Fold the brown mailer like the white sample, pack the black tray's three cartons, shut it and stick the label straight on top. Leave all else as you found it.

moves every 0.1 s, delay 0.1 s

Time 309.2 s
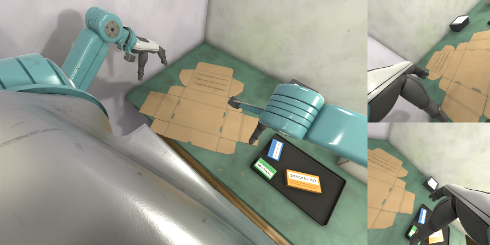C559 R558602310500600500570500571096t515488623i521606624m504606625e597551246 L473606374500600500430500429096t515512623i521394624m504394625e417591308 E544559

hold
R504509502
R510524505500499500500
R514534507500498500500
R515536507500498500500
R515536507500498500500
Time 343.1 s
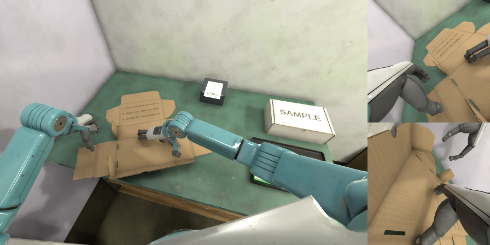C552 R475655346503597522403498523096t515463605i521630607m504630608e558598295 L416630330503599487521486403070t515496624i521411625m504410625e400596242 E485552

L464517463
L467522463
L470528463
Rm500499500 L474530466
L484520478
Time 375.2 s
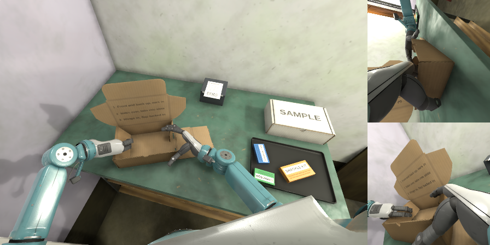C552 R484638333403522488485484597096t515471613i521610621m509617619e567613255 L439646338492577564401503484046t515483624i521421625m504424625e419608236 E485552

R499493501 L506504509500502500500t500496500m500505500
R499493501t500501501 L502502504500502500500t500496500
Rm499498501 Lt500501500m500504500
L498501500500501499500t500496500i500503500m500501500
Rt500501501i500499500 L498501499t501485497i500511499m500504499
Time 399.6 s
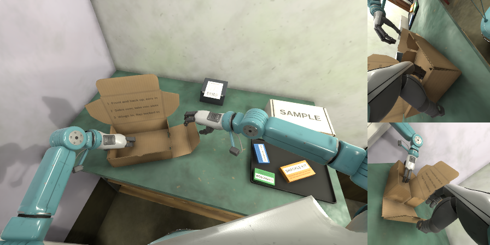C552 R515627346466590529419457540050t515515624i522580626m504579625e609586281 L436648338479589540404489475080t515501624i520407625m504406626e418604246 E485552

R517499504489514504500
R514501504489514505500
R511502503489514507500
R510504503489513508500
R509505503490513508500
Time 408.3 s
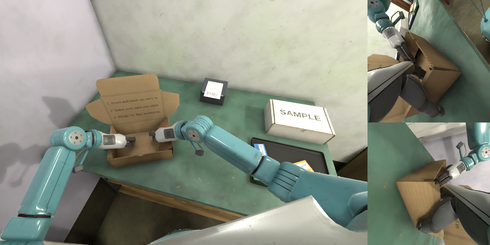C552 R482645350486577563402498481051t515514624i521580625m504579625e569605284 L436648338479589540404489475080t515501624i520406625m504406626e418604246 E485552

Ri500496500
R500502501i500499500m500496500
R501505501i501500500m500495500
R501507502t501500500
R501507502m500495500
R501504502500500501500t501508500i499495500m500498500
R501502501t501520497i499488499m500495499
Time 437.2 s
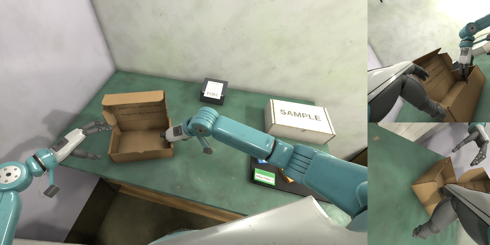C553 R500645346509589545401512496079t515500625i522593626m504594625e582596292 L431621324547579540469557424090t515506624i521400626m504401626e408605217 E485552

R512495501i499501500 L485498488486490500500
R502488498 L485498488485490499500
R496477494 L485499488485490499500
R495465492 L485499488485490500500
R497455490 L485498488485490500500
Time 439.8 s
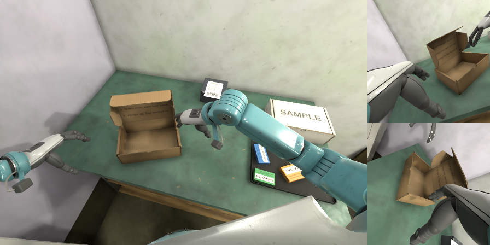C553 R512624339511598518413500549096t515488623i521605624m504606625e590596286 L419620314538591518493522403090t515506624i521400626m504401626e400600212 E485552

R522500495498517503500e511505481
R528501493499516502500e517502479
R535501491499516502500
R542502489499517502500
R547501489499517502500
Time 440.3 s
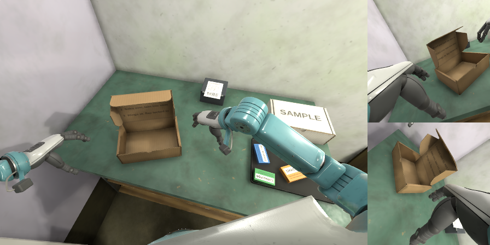C553 R527624335509599511432498574096t515488623i521605624m504606625e600597274 L419620314539591518493522403090t515506624i521400626m504401626e400600212 E485552

R551502488499516502500
R553502487499516502500
R554502487499515502500
R554503487499514501500e529474459
R554504486499514501500
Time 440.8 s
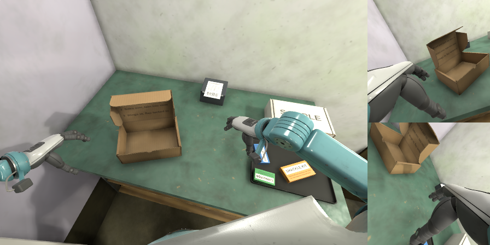C553 R555625328507599507456497590096t515488623i521605624m504606625e619585254 L419620314539591518493522403090t515506624i521400626m504401626e400600212 E485552

R554503486499514501500
R555503486499514501500 L500500500
R555504487499514501500
R555505487499514501500
R554505486500514501500
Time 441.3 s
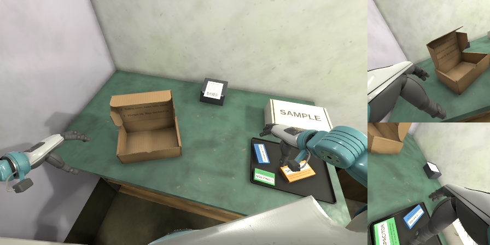C553 R583626321505600504480497598096t515488623i521605624m504606625e623575231 L419621314539591518493522403090t515506624i521400626m504401626e400600212 E485552

R554505486500515501500e489497465
R555505487499515501500e481510469
R554506487499515501500e479514475
R553506487499516502500e481514482
R551507487499516502500e484514488
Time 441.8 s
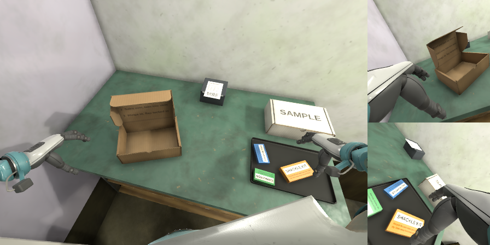C553 R612629313503600502507498600096t515488623i521605624m504606625e615578216 L419621314538591518493522403090t515506624i521400626m504401626e400600212 E485552

R548508487499516502500e489510493
R542511489499513501500e495503497
R537515491500509500500
R533525492500505500500
R528532492
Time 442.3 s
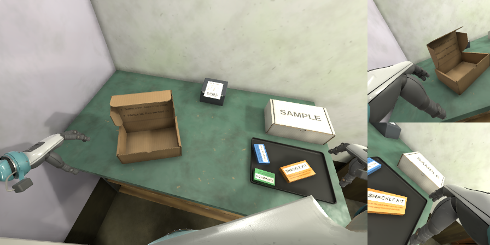C553 R635636307500600500530500595096t515488623i521605624m504606625e612580214 L419621314538591518493522403090t515506624i521400626m504401626e400600212 E485552

R517523495
hold
hold
hold
hold
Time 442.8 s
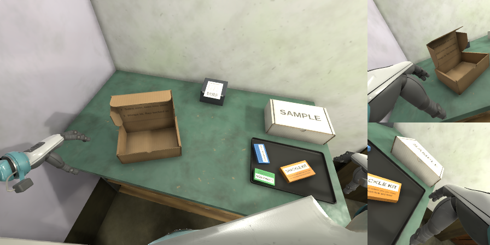C553 R641643306500600500531500595096t515488623i521605624m504606625e612581215 L419621314538591518493522403090t515506624i521400626m504401626e400600212 E485552

hold
hold
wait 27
R499510500
R498518500
R495518501499501500500
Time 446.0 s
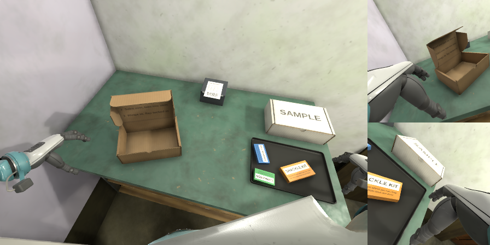C553 R640647306500600500531500595096t515488623i521605624m504606625e611582216 L419621314538591518493522403090t515506624i521400626m504401626e400600212 E485552

R492511502
R487506503
R482502505
R477500507
R474500508
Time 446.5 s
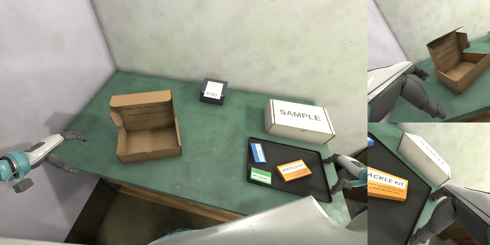C553 R633650308500600499531501595096t514488623i521605624m504606625e607587217 L419621314538591518493522403090t515506624i521400626m504401626e400600212 E485552

R469500508i501501500
R466500509t501500500
R465501509
R464500510
R464500510
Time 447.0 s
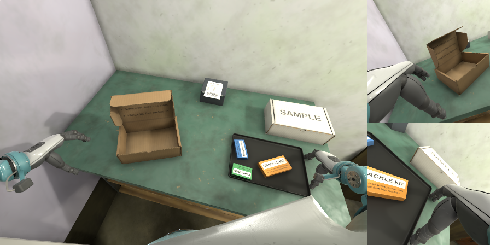C553 R615650312500600499531501595096t515488623i521606624m504606625e599594218 L419621314538591518493522403090t515506624i521400626m504401626e400600212 E485552

R465500510t502500500
R467500509500501500500
R470500508t502500499
R474500507t501501499
R478500506
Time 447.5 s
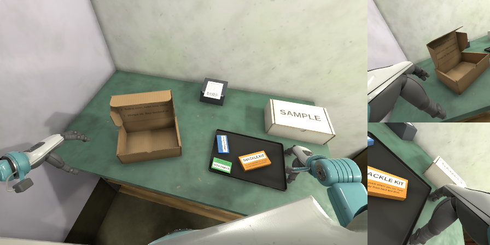C553 R599650317500600499532500595096t516489622i521606624m504606625e590602222 L419621314538591518493522403090t515506624i521400626m504401626e400600212 E485552

R487497504t500499501
R496493501t500500501i500497501m500498500
R501485499t500509502i499492502m500495500
R501479499t500520503i499486504m500492501
R501484500t499497500i500503499m500502500
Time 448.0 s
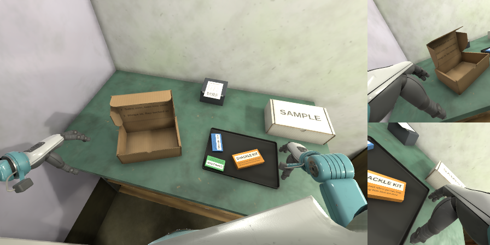C553 R595644318500600500532500595089t516497624i521599626m504602625e590602223 L419621314538591518493522403090t515506624i521400626m504401626e400600212 E485552

hold
hold
hold
R485483503500492500500t501504501i500499500m500497500
R470467505500484500500t501510501i500492500m500491500
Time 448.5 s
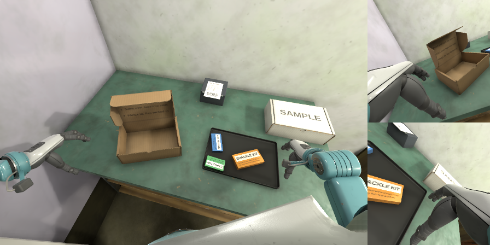C553 R593640318500600499528501596096t515488623i521603625m504606625e592602223 L419621314538591518493522403090t515506624i521400626m504401626e400600212 E485552

R463467506501481500500t500514501i500490500m500488500
R463478507500481500500t500512501i500492499m500488500
R462492507500480500500t500501500i500502500m500499500
R463503507500480501500t500512500i500493501m500496500
R463514507500480501500t500499499i500497500
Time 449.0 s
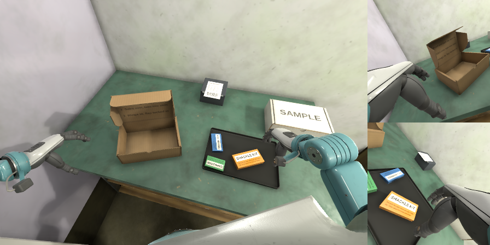C553 R574631322501600500493500600077t515502625i521594626m504594625e598601231 L419621314538591518493522403090t515506624i521400626m504401626e400600212 E485552

R465521507500482500500i500498499
R478516504500489500500t500496499i500502499
R492506501500496501500t501514500i500491500m500494500
Rt500501500i500499500m500499500
Ri500501500m500501500
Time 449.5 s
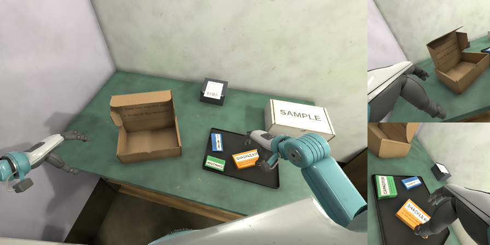C553 R564637324500600500476500597061t516510625i521585626m504588625e598602235 L419621314538591518493522403090t515506624i521400626m504401626e400600212 E485552

hold
hold
R500508500
R499516500
R499519499
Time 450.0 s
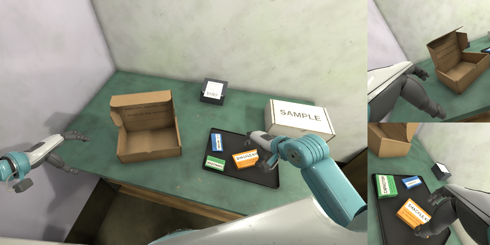C553 R564640324500600500476500597071t515504625i521590625m504590625e597602234 L419621314538591518493522403090t515506624i521400626m504401626e400600212 E485552

R500517499
R500515500
R500513500
R500511500
R500510500
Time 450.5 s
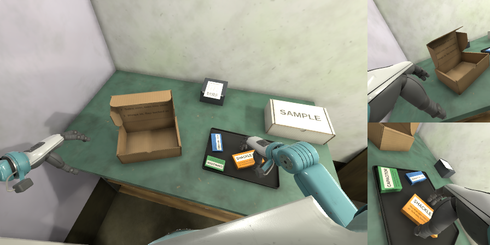C553 R564648324500600500476500597071t515504625i521590625m504590625e596603233 L419621314538591518493522403090t515506624i521400626m504401626e400600212 E485552

R500506500
hold
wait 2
Rt500504500i500495500m500495500
hold
Rt500504500m500495500
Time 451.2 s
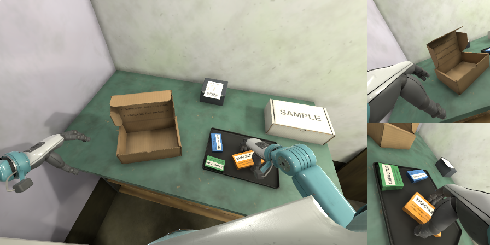C553 R564650324500600500476500597068t515505625i521588625m504588625e595603233 L419621314538591518493522403090t515506624i521400626m504401626e400600212 E485552

Rt500504500i500495500m500495500
Rt500504500i500495500m500495500
Rt500504500i500495500m500495500
Rt500504500i500495500m500495500
Rt500504500i500495500m500495500
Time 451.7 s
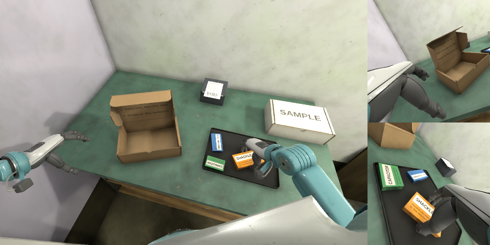C553 R564650324500600500476500597055t515511625i521581625m504581625e595603233 L419621314538591518493522403090t515506624i521400626m504401626e400600212 E485552

Rt500501500i500499500m500499500
Rt500505500i500498500
Rt500509499i500496499m500499499
Rt501511499i500494499m500497499
hold
Rt501511499i500492499m500495499
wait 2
R500490500
R499480500
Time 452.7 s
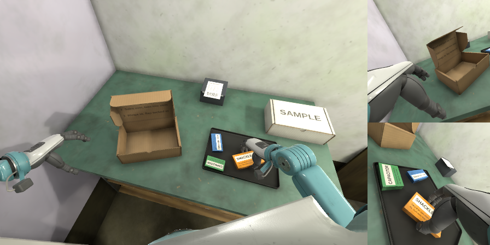C553 R564649324500600500476500597051t515513624i521579625m504579625e595603233 L419621314538591518493522403090t515506624i521400626m504401626e400600212 E485552

R496473501501500500500
R490470502501501500500
R477469503501502500500
R465470504502502500500
R458476505503502500500
